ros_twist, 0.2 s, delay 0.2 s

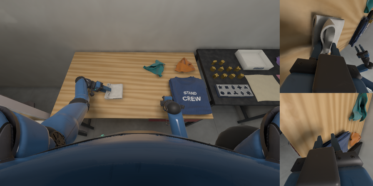R 415 -182 915, 58 1 -82, 82 1 58, 31. L 539 273 838, 1 -75 -67, 1 -67 75, 34. Base. Head 0 63. Camera 93 0 1663, 46 0 -89, 0 -100 0

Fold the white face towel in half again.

right_twist: {linear: {x: 0.000, y: 0.000, z: 0.000}, angular: {x: 0.00, y: 0.00, z: 0.00}}
right_gripper: {position: 0.031}
left_twist: {linear: {x: -0.008, y: 0.055, z: 0.011}, angular: {x: 0.00, y: 0.00, z: 0.00}}
left_gripper: {position: 0.035}
cmd_vel: {linear: {x: 0.000, y: 0.000}, angular: {z: 0.00}}
head: {pan: 0.00, tilt: 0.00}
